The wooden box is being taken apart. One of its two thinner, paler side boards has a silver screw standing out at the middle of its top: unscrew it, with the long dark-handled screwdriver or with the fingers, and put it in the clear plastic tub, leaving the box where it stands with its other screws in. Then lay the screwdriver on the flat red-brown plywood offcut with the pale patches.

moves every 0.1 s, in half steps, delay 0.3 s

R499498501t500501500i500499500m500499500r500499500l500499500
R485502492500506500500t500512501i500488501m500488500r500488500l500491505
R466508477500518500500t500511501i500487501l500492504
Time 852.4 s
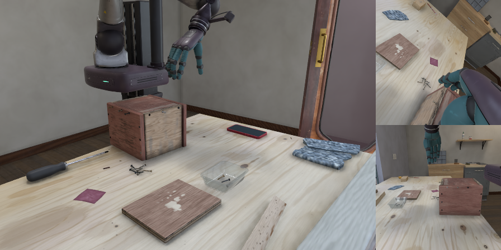C519 R501535480500600500437500422096t515488623i521606624m504606625r487607622l472604602e439442516

R441516459500530500500t500514501i500487501m500488500r500489500
R422522447500540500500t500513500i500488500m500488500r500488500l501489503
R411526440500544500500t500513500i500489500m500488500r500488500l500488502
R404528439500548500500t500501500i500501500m500499500r500494500l500496501
R400530440500548500500t500512500i500496500m500497500r500495500l500496499
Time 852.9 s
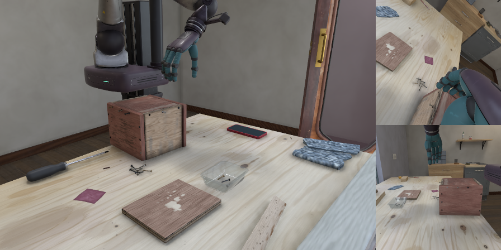C519 R495537476500600500429500430075t515502625i521591626m504593625r488593622l473593608e437442515

R397532443500550500500t500503500m500495500l500499499
R395534444500548500500t501513498i500492499m500494499r500497500
R395536447500550500500t500498500i500498500m500497500
R393536448499548501500m500499500
R393538451499548501500
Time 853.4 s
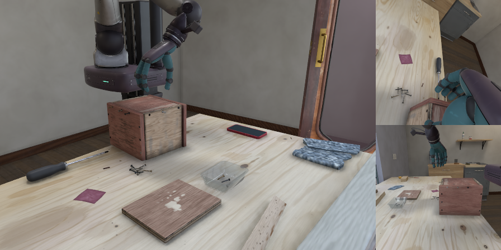C519 R472544461500600501407500462049t515516624i521580625m504581625r488582622l473583609e430445509

R390540454500548500500
R389542458500548500500e472524469
R387542459500550500500
R387546465500548500500
R386546466499550501500
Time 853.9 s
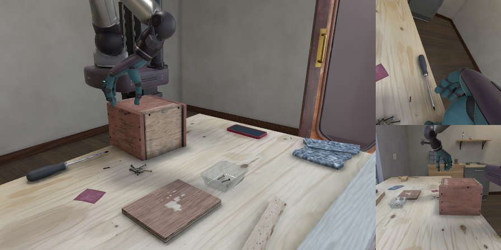C519 R452551451500600500400500493052t515514625i521580626m504580625r488581622l473583609e425449503

R384548467499548501500
R384550470499548501500
R384552473500548500500
R384554476499548499500
R382554480500548500500
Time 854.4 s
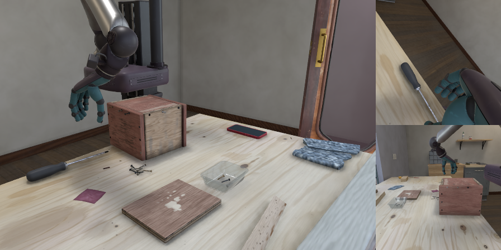C519 R428562443500600500404500529052t515513625i521580626m504580625r488581622l473583609e417455496

R392558485500544500500
R406562488500540500500
R434562493499528501500
R462560497499516501500e490546477
R484546501
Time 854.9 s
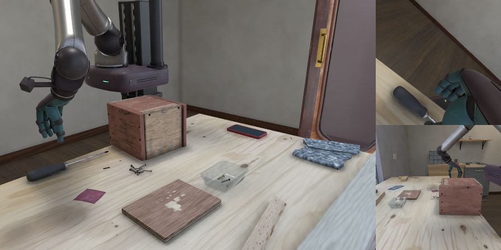C519 R403574438500600501420500560052t515513625i521580626m504580625r488581622l473583609e406466489

hold
R500508503
hold
hold
hold
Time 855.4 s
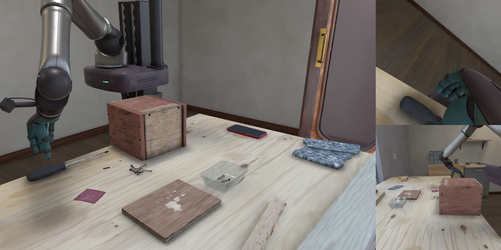C519 R397584437500600500427500568052t515513625i521580626m504580625r488581622l473583609e403474484

hold
R500496503
hold
hold
R500498506
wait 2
R500502503
R501520501
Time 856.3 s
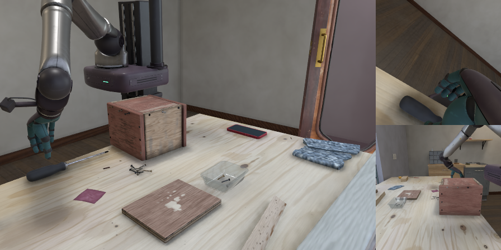C519 R397584437500600500426500568052t515513625i521580626m504580625r488581622l473583609e403474485

R501542501
R501560501
R501564504
R501558504
R501546504497498500500
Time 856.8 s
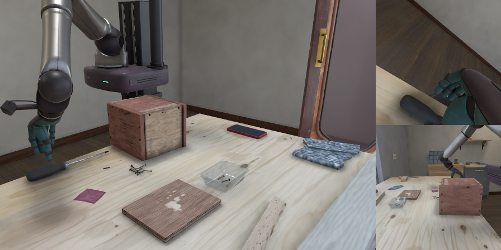C519 R397588437500600500427500568052t515513625i521580626m504580625r488581622l473583609e403478483

R500528503
hold
R500502503
hold
hold
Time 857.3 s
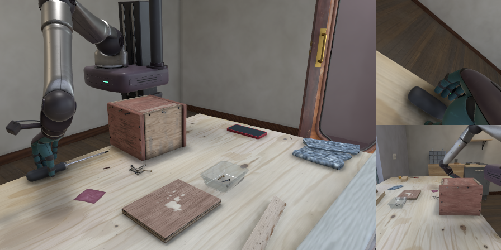C519 R397599437500600500426500567052t515513625i521580626m504580625r488581622l473583609e403484480

Rt500505500i500495500m500495500r500495500l500494500
hold
Rt500505500i500495500m500495500r500495500l500495500
Rt500505500i500494500m500495500r500495500l500495500
Ri500494500m500495500r500495500l500495500
Rt500504500i500494500m500495500r500494500l500495500
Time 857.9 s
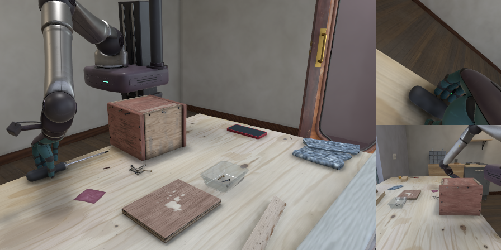C519 R397599437500600499426500567042t515518625i521575626m504576625r488577622l473577609e403484480

Rt500505500i500494500m500495500r500494500l500495500
Rt500505500i500494500m500495500r500495500l500495500
Rt500505500i500493500m500495500r500494500l500495500
Rt500500499i500499499m500495500r500494500l500495500
Rt501509498i500494498m500499499r500494500l500494500
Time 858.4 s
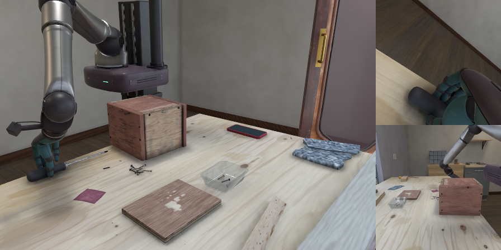C519 R397599437500600499426500567029t515523625i521567626m504568625r488568622l472569609e403484480

Rt502525493i499487496m500496498
Rt504538486i499481494m500493497r500495498
Rt504539484i499479493m500491497r501493498
Ri499477492m501490496l500499500
Rr501494498
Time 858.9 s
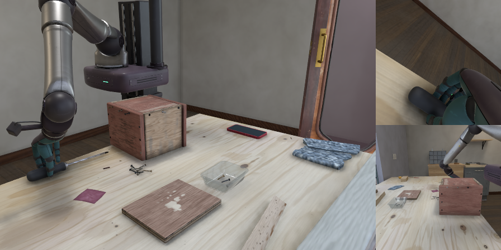C519 R397599437500600500426500567025t516526624i521566626m504566625r487562622l472562609e403484480

Ri499476491r500494498
Rt501536484
hold
hold
R500468503
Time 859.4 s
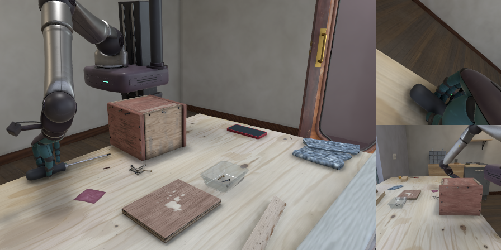C519 R397599437500600500426500567024t517527624i520566626m504566625r487561622l472561609e403484480

R503438500
R512404489497496497500e504438526
R527390476496490493500t500536485m500489496r501494498e510434529
R545392457492482488500
R561402442491474484500
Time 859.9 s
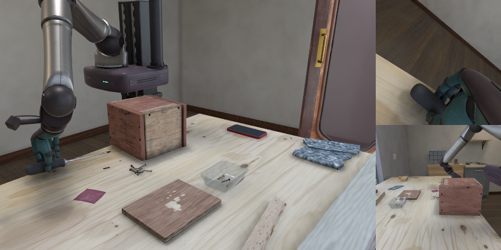C519 R398591437500600499426501567024t517527624i519566626m504566625r487561622l472561609e403478482

R571412433488470481500
R576418429487468480500t499536485m501490496
R580422430487468480500
R584424435488466478500
R593430442490466477500
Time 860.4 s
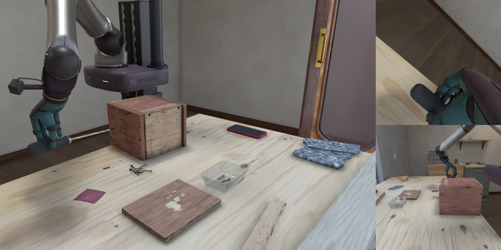C519 R409572426511599494417512554024t517527624i519566626m504566625r487561622l472561609e405470486

R600436450490464474500e523498498
R607442454491464473500t498536484
R611446459491462473500
R614448462493462471500
R614450464494462473500
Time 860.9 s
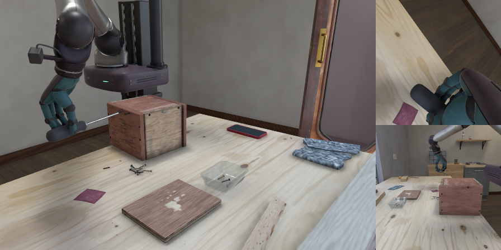C519 R429558412529595492410530531024t516527624i519566626m504566625r487561622l472561609e408468487

R615454469496462471500
R616460476496462471500
R615470484499462472500
R613478497501462472500
R613488508504462472500
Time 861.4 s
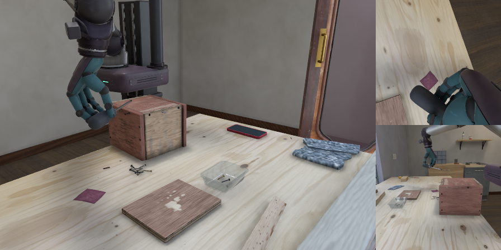C519 R454547404549587499413549504024t514526624i519565626m504566625r487562622l472561609e414471485

R611496518504462472500e538534485
R611504524506462471500e536542483
R609506528507462472500e539552481
R608508529507462472500
R606512533508462474500
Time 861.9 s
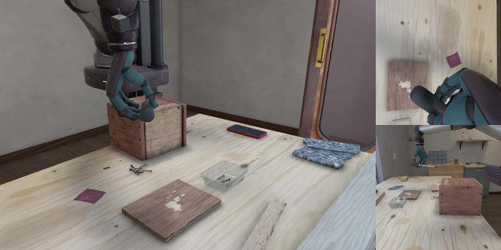C519 R481544405565574519429567480024t514526624i519565626m504566625r487562622l472561609e422479481

R601518540511464474500
R597526547513462475500
R591534555515462475500e560576494
R586542562515462475500
R579550569517464477500
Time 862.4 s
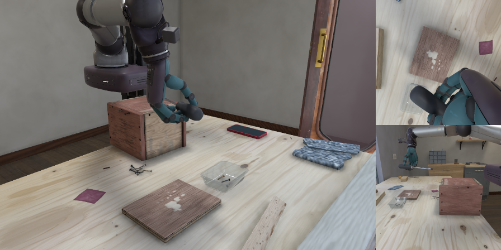C519 R502546412569560540448580470024t514526624i519565626m504566625r487562622l472561609e430489478

R572554570517464480500
R549562563513472485500t501536485i501478492r501492497
R526566555509480489500
R501562540
R490548528
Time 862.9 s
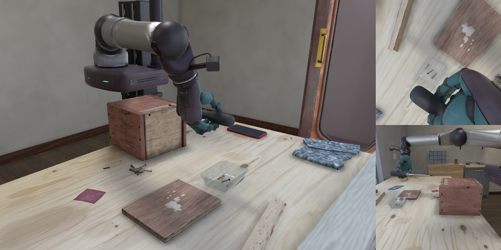C519 R519555426563543565471590469024t514526624i519565626m504566625r487562622l472561609e442503477

R491528517t502537485i498480493
R495512510500500500500
hold
hold
Ri500479492
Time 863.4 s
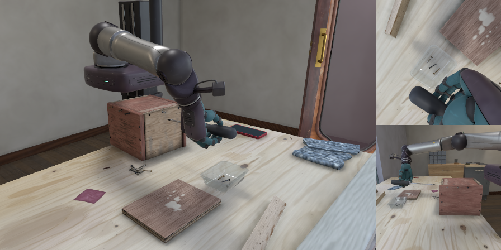C519 R520566432561538570477592470024t514526624i521565626m504566625r487562622l472561609e438509476

hold
hold
R498496504
hold
hold
hold
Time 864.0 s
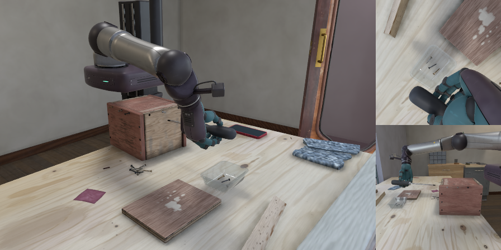C519 R520566432560538570476592470024t514526624i522564626m504566625r487562622l472561609e438509476

R498490507491500511500e499490501
R500482508482502522500e497466506
R498472510473502530500e501444507
R498472510470502533500t503537485i498480493m500490496
R500472508469502534500
R501472510467502535500
R502472511468502537500
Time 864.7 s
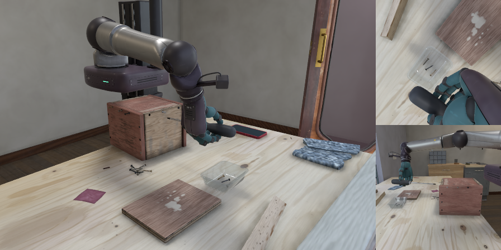C519 R520565433557549566468587463024t514526624i522564626m504566625r487562622l472561609e436504476

R501472513468502537500
R502474511470502535500
R501474510469502534500
R502474511469502534500
R502474511467504535500
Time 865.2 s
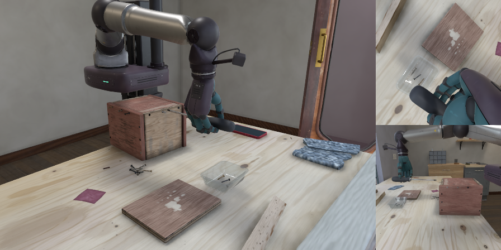C519 R519560434539578549446562444024t515526624i521565626m504566625r487562622l472561609e443488481

R502474511467504535500
R502476511467502535500
R501476510470502535500
R502478511471502534500
R501480510473502530500
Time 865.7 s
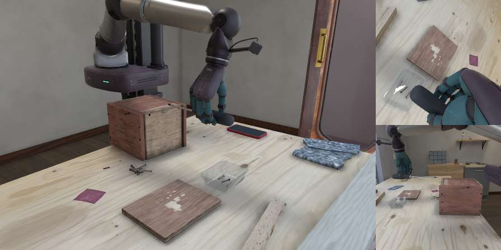C519 R519556435521593530433536435024t515526624i521565626m504566625r487562622l472561609e451482486

R502484509478502523500
R500488506487502515500
hold
R497496503497500503500
R497498503
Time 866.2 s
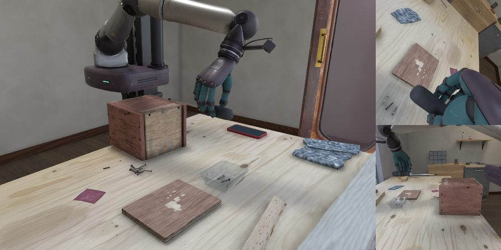C519 R519552435499600509427505431024t515526624i521565626m504566625r487562622l472561609e461480492

hold
R499498501
hold
hold
hold
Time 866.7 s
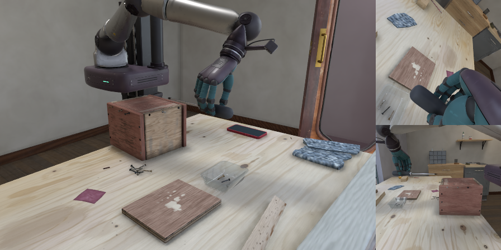C519 R519552435495600506427501432024t515526624i521565626m504566625r487562622l472561609e462480493

R499500501
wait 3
R497518503501498501500
R497538503
R497554503504496502500i499479492r501492496
R497554503503496500500
R496546504503496500500
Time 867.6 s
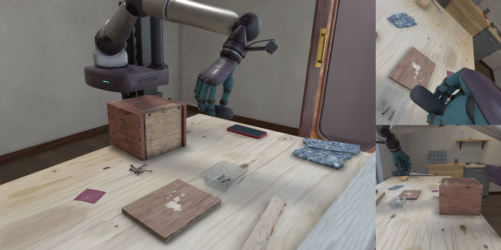C519 R519552435495600506427501431024t515526624i521565626m504566625r487562622l472561609e462481493

R495538507
R497524506r501494498
R498510504
hold
hold
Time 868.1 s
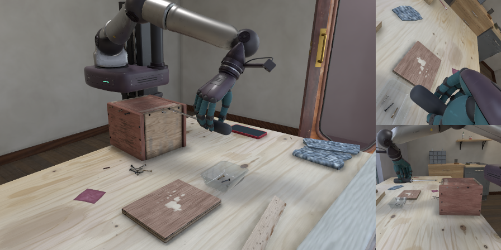C519 R518563436494600508429502430024t515526624i520565626m504565625r487561621l472561609e463485491

hold
R498498504497496500500
R498498504497494500500
hold
R500496503
Re507500505
hold
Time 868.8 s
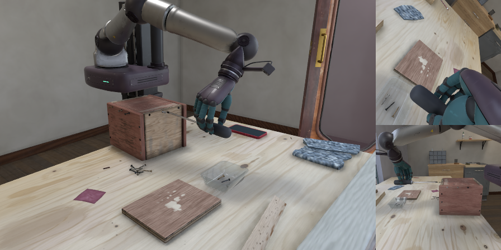C519 R518565436494600507430501428024t515526624i520565626m504565625r487561621l472561609e462485491

hold
hold
hold
hold
R497498503
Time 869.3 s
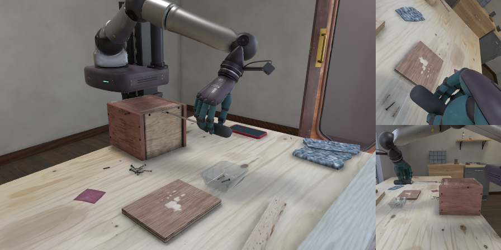C519 R518565436494600507431501428024t515526624i520565626m504565625r487561621l472561609e462484492

R496498504
R493498507
R494498508
R494498508
R495498507
R496498504
hold
Rt500537485
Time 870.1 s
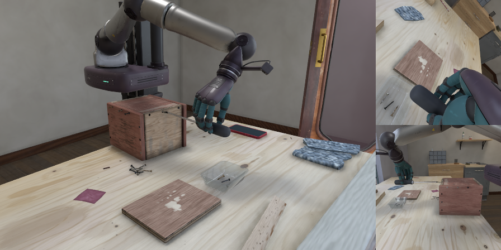C519 R517565437494600507431501428024t515526624i520565626m504565625r488561621l472561609e462483491

hold
hold
R500498500
R503500497
hold
R504502499
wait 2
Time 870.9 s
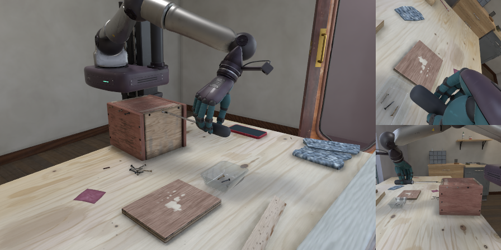C519 R518565436494600507431501428024t515526624i520565626m504565625r488561621l472561609e462484491

R499498501
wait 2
R498498504
hold
R497496506
R495496507
R492498510
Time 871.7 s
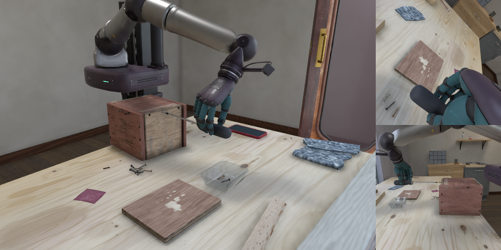C519 R518565436494600507431501428024t515526624i520565626m504565625r488561621l472561609e462484491

R492498510
R493498507
hold
hold
hold
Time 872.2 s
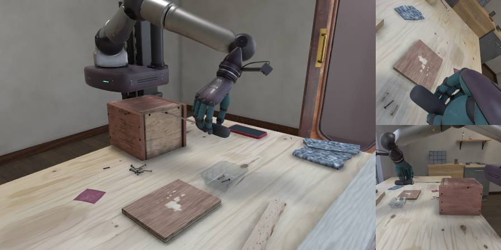C519 R517565437494600507431501428024t515526624i520565626m504565625r488561621l472561609e462483491

hold
R496498504499500499500t499536485r501494498
R494496505500500497500
R493496504509500489500
R491496502521502478500
R490498498530500470500
R490498498533500468500
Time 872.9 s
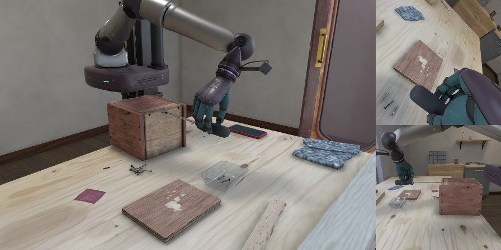C519 R517565437496600507431503428024t515526624i520565626m504565625r488561621l472561609e460482491

R490500498533500468500
R492500500531500466500
R490500498533500465500
R492500500533500465500
R492502500534500466500
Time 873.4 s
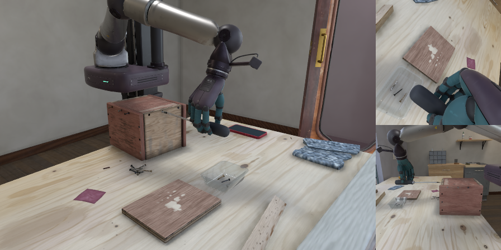C519 R517565437518594529435533432024t515526624i520565626m504565625r488561621l472561609e448483485

R492504500534500466500
R492504500534500466500
R492504500533500465500
R493504501533500465500
R493504501533498465500
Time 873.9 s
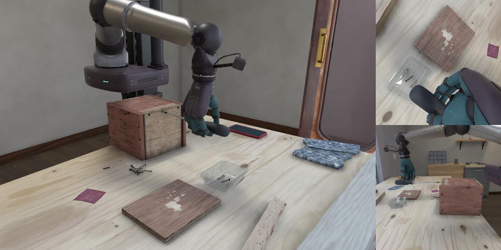C519 R516565437540577550447563444024t515526624i520565625m504565624r488561621l472561609e437489479

R493504501533498465500
R493504501533500465500
R493504501533500465500
R494506503534500466500
R494506503533498465500
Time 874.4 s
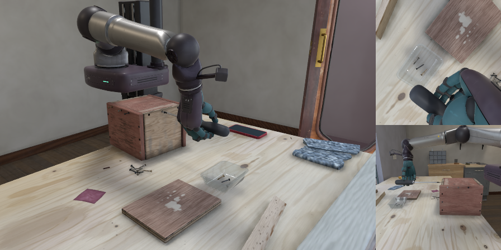C519 R516565437554555564464584459024t515526624i520565625m504565624r488561621l472561609e430498476

R494506503531500466500
R494504503522500477500
hold
hold
hold
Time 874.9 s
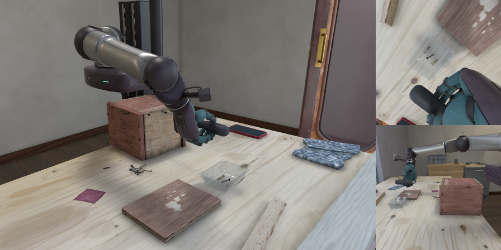C519 R516566437564522573487597482024t515526624i520565625m504565624r488561621l472561609e427513474

hold
R501498504501498499500
R503498503500498500500
R504496504490498509500
R503492503479500522500
R503490506469500531500
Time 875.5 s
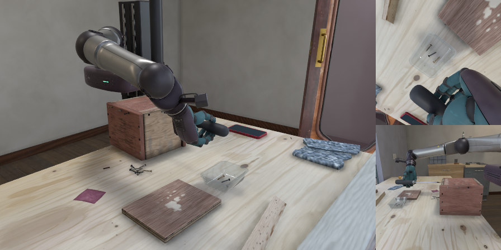C519 R516566437564520574488598484024t515526624i520564625m504565624r488561621l472561609e428515474

R503490506466500534500
R503490506466500534500
R503490506466500534500
R503490506466500534500
R504490507464500535500
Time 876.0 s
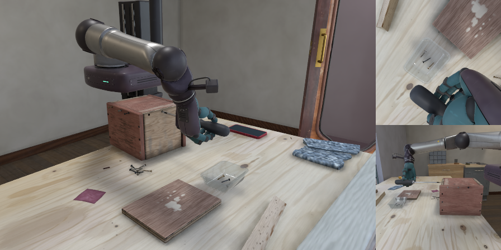C519 R516565437558546568470589466024t515526624i520565625m504565625r488561621l472561609e429504475

R501492507464500535500
R502492509466500534500
R502492509466500534500
R504492510467500535500
R502494511466500537500
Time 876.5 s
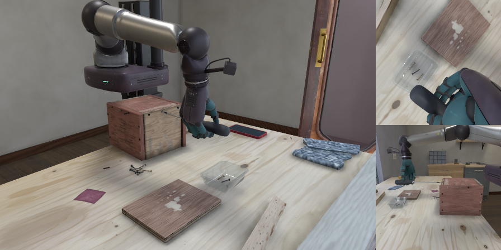C519 R517565437544571554452570447024t515526624i520565625m504565625r488561621l472561609e434494477

R504494510464500535500
R504494510466500534500
R504494510466500534500
R504496510467500535500
R504498510467500535500e573494536
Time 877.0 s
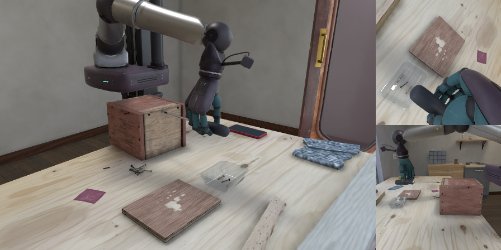C519 R517565437523591534437541434024t515526624i520565625m504565625r488561621l472561609e443485482

R504498510467500535500e575500538
R504498510464500535500e570508536
R504498510464500535500e569518534
R504500510464500535500
R504502510467500535500
